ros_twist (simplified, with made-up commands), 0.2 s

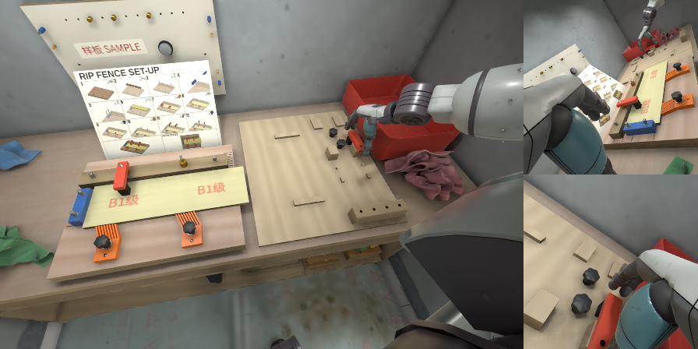R 509 -610 73, 0 0 -100, 95 -31 0, 112, tips 21 -8 153, 34 124 154, 9 124 155. L 637 511 241, 9 -33 -94, -22 91 -35, 119, tips 21 14 152, 30 -130 154, 6 -130 154. Base. Head -27 54. Camera 146 -34 652, 53 -27 -81, -46 -89 0

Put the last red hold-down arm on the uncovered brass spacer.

right_twist: {linear: {x: 0.004, y: 0.003, z: -0.048}, angular: {x: 0.00, y: 0.00, z: 0.00}}
right_gripper: {position: 0.112}
right_thumb: {thumb_x: 0.000, thumb_y: 0.000, thumb_z: 0.000}
right_index: {index_x: 0.000, index_y: 0.000, index_z: 0.000}
right_middle: {middle_x: 0.000, middle_y: 0.000, middle_z: 0.000}
left_twist: {linear: {x: 0.000, y: 0.000, z: 0.000}, angular: {x: 0.00, y: 0.00, z: 0.00}}
left_gripper: {position: 0.119}
left_thumb: {thumb_x: 0.000, thumb_y: 0.000, thumb_z: 0.000}
left_index: {index_x: 0.000, index_y: 0.000, index_z: 0.000}
left_middle: {middle_x: 0.000, middle_y: 0.000, middle_z: 0.000}
cmd_vel: {linear: {x: 0.000, y: 0.000}, angular: {z: 0.00}}
head: {pan: 0.00, tilt: 0.00}
